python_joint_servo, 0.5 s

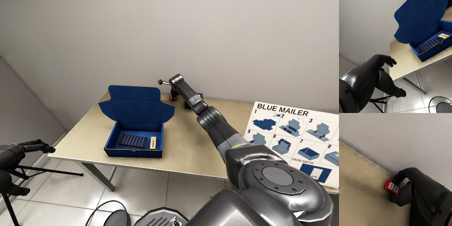R joints 64 36 -31 50 21 -70 41, 670 -503 815, 1 -1 -100, 74 -68 2, 39, tips 15 22 124, 24 76 126, 6 76 125, -10 40 66, -21 39 59. L joints 94 70 -77 139 66 -60 43, 409 164 978, 18 -11 -98, -83 52 -21, 86, tips 15 4 125, 24 -98 125, 6 -97 125, -10 -41 65, -21 -39 60. Torso joints 227. Base. Head -35 38. Camera 116 -49 1319, 58 -45 -68, -56 -82 6
right.servo_j([1.123, 0.628, -0.540, 0.867, 0.366, -1.218, 0.723])
right.gripper.move(0.039)
right.move_thumb(0.015, 0.022, 0.124)
right.move_index(0.024, 0.076, 0.126)
right.move_middle(0.006, 0.076, 0.125)
right.move_ring(-0.010, 0.040, 0.066)
right.move_little(-0.021, 0.039, 0.059)
left.servo_j([1.644, 1.226, -1.342, 2.421, 1.161, -1.039, 0.758])
left.gripper.move(0.086)
left.move_thumb(0.015, 0.004, 0.125)
left.move_index(0.024, -0.098, 0.125)
left.move_middle(0.006, -0.097, 0.125)
left.move_ring(-0.010, -0.041, 0.065)
left.move_little(-0.021, -0.039, 0.060)
torso.move(0.227)
base.move(0.000, 0.000, 0.000)
head.move(-0.603, 0.662)

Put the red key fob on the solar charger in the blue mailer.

right.servo_j([1.122, 0.627, -0.540, 0.864, 0.366, -1.217, 0.723])
right.gripper.move(0.036)
right.move_thumb(0.015, 0.026, 0.124)
right.move_index(0.023, 0.072, 0.125)
right.move_middle(0.006, 0.072, 0.124)
right.move_ring(-0.010, 0.040, 0.065)
right.move_little(-0.021, 0.039, 0.060)
left.move_index(0.023, -0.097, 0.125)
left.move_little(-0.021, -0.039, 0.059)
